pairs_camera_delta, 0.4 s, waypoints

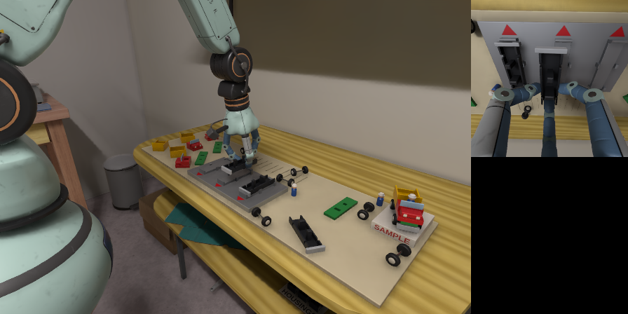R 29 5 730, 16 85 50, -21 -47 86, 20, tips 0 -22 146, 19 12 146, -8 4 141. Base. Camera 384, -2 -91 -41

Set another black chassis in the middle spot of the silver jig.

position x=-12 y=+10 z=+22 rotation rx=+0.4 ry=+0.0 rz=+0.4 grip=-15 thumb thumb_x=+0 thumb_y=+10 thumb_z=-4 index index_x=-8 index_y=-12 index_z=-5 middle middle_x=+0 middle_y=+0 middle_z=-1 | base forward=+0 left=+0 turn_left=+0.0
